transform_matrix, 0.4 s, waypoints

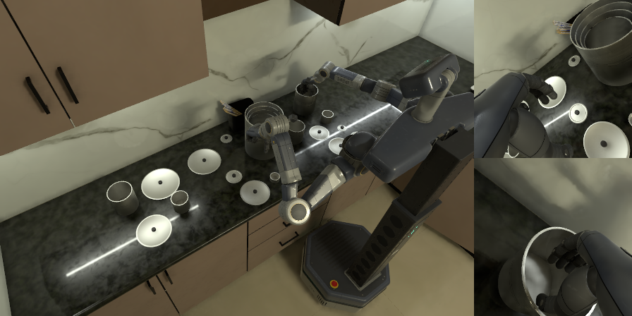R 731 -170 123, -10 0 -100, 100 0 -10, 47, tips 15 16 124, 21 77 126, 4 78 126, -13 78 122, -27 80 109. L 401 411 341, 0 -1 -100, -100 0 0, 69, tips 15 -5 124, 24 -89 125, 6 -89 125, -10 -40 66, -21 -39 60. Base. Camera -315 959 1321, 55 -33 -77, -54 -84 -2
right matrix: 0.002 0.995 -0.099 0.731 1.000 -0.002 0.001 -0.170 0.000 -0.099 -0.995 0.123; gripper: 0.047; thumb: 0.015 0.016 0.124; index: 0.021 0.077 0.126; middle: 0.004 0.078 0.126; ring: -0.013 0.078 0.122; little: -0.027 0.080 0.109
left matrix: -0.003 -1.000 -0.005 0.401 -1.000 0.004 -0.005 0.411 0.005 0.005 -1.000 0.341; gripper: 0.069; thumb: 0.015 -0.005 0.124; index: 0.024 -0.089 0.125; middle: 0.006 -0.089 0.125; ring: -0.010 -0.040 0.066; little: -0.021 -0.039 0.060
base: 0.000 0.000 0.000

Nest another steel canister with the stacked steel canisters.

right matrix: 0.002 0.995 -0.098 0.731 1.000 -0.002 0.001 -0.170 0.001 -0.098 -0.995 0.121; gripper: 0.058; thumb: 0.015 0.004 0.125; middle: 0.004 0.091 0.126; ring: -0.013 0.091 0.122; little: -0.027 0.081 0.109
left matrix: -0.003 -1.000 -0.005 0.400 -1.000 0.003 -0.005 0.411 0.005 0.004 -1.000 0.341; gripper: 0.070; thumb: 0.015 -0.004 0.124
